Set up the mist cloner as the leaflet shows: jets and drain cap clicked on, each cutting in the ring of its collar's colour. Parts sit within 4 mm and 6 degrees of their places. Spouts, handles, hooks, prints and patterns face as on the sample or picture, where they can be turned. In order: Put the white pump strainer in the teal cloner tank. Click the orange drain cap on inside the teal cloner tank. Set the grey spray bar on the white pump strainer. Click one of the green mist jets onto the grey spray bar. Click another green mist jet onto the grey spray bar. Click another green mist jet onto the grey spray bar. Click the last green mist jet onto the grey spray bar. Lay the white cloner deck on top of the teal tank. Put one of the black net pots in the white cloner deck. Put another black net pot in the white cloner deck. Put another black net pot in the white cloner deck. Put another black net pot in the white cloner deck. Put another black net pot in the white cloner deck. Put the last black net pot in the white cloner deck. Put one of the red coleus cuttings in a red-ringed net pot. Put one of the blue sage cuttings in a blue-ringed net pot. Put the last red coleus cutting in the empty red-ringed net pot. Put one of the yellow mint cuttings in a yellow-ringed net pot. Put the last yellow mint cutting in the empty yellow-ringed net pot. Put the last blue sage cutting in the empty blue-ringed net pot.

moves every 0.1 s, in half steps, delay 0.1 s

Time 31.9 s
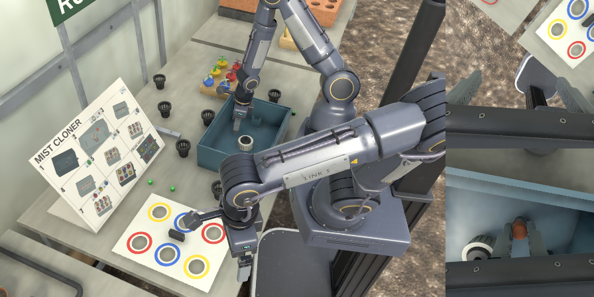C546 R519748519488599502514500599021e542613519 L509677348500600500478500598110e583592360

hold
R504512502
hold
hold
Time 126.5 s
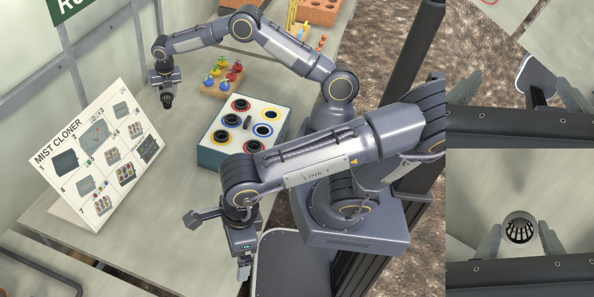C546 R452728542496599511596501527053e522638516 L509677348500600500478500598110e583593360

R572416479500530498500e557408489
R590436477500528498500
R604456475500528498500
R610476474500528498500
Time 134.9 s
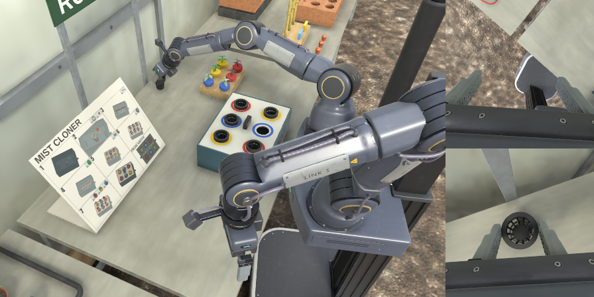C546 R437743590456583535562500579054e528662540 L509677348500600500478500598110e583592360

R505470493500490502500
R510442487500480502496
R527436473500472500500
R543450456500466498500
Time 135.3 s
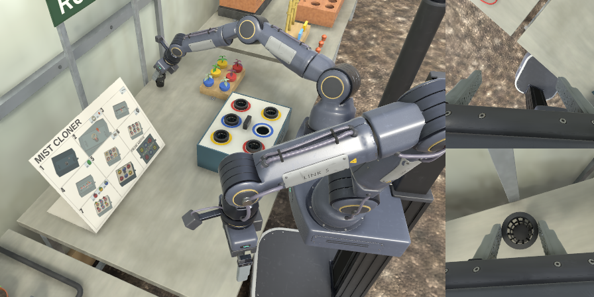C546 R438737589453582532556500583053e531655542 L509677348500600500478500598110e583592360

R554458447500462500500
R561464438498460500500
R564470434498462500500
R566472433500462500500
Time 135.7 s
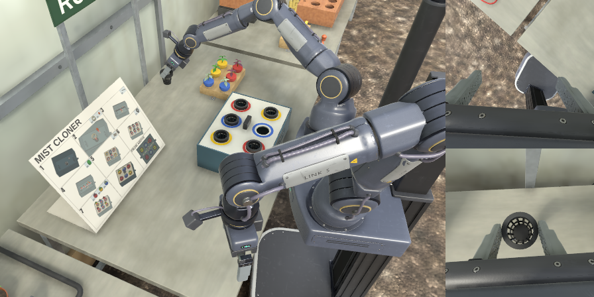C546 R447728580447582520535499594053e545639549 L509677348500600500478500598110e583592360

R568474433500460500500
R568474433498460498500
R568474433498460498500e576484529
R570474433500460500500e576488525
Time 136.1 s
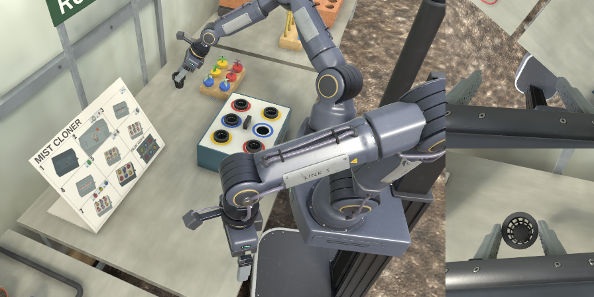C546 R461723566443582505507499600053e560630554 L509677348500600500478500598110e583592360

R572474433500460500500
R570474433498462500500
R570474433498462500500
R572474433500460498500
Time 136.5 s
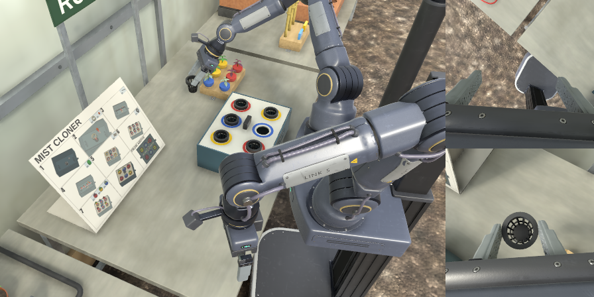C546 R475717552445582488479499598053e576626558 L509677348500600500478500598110e583592360

R571474435500460498500
R571474435498460500500
R573474435498462500500
R575472434500462500500
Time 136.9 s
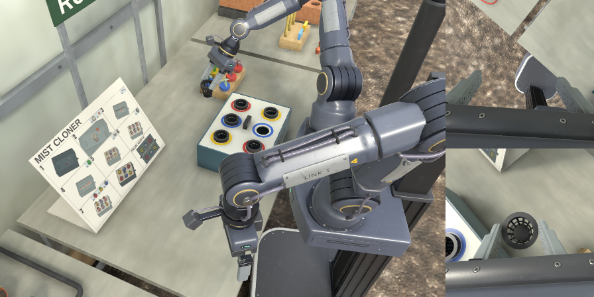C546 R490711538451583473451499587053e589624558 L509677348500600500478500598110e583592360

R573474435500462500500e548498498
R573474435498460498500
R573474437498460498500
R573474437500462500500
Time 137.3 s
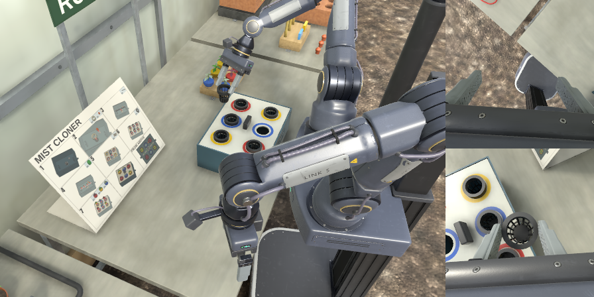C546 R508705522462583459426500567053e600622557 L509677348500600500478500598110e583592360

R575472434500462500500
R573474437498460500500
R571478439498460498500
R568486443498460498500
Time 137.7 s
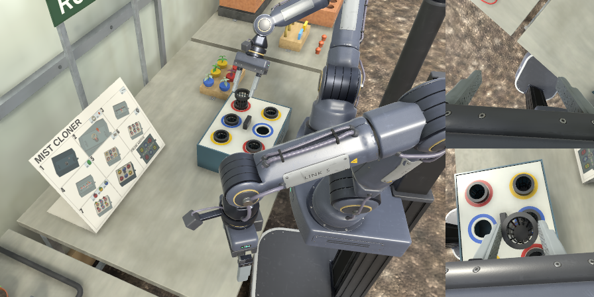C546 R523700508475583450410499543053e608620554 L509677348500600500478500598110e583592360

R560498450500462500500
R551512457500462500500
R542532467500460500500
R532546478500462500500
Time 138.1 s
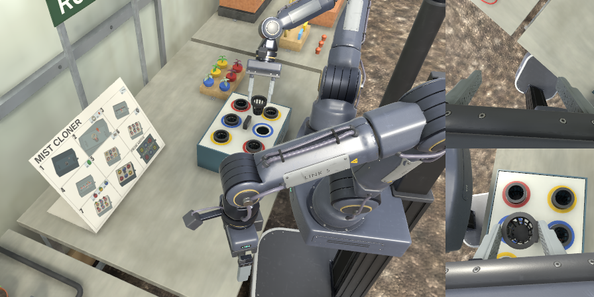C546 R536699497491583445401500516053e610622555 L510677348500600500478500598110e583592360

R521554487500468500500
R513556494500472500500
R506534497500484500500
R502510500
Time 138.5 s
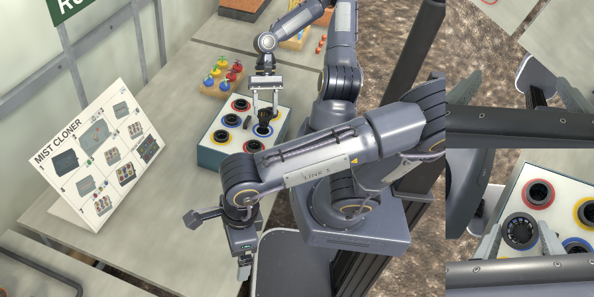C546 R541709494504582443400500493053e601631562 L509677348500600500478500598110e583592360

hold
hold
R500520498
R500542496
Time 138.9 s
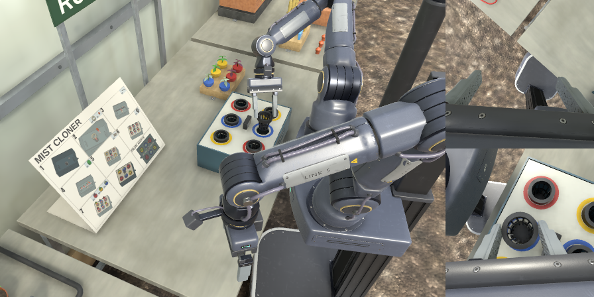C546 R541712494507582444401500488053e599632563 L509677348500600500478500598110e583592360

R502548496
R502546500
R502538500
R500528500502500502514
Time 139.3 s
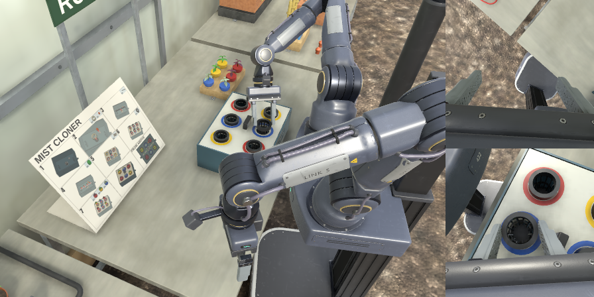C546 R541722493507582444401500488053e595637566 L509677348500600500478500598110e583592360

R502514500
hold
R502500500
hold
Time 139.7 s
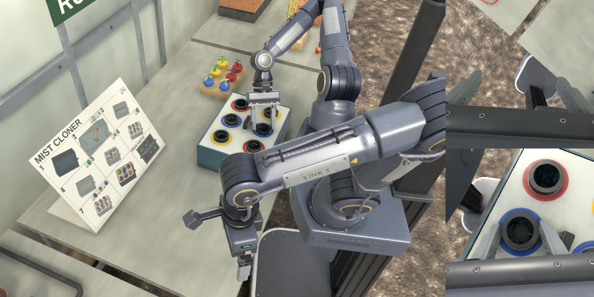C546 R541726493506583444401500488064e593639566 L509677348500600500478500598110e583592360

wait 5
R500500502
hold
hold
hold
R499462506504504498500e517476488
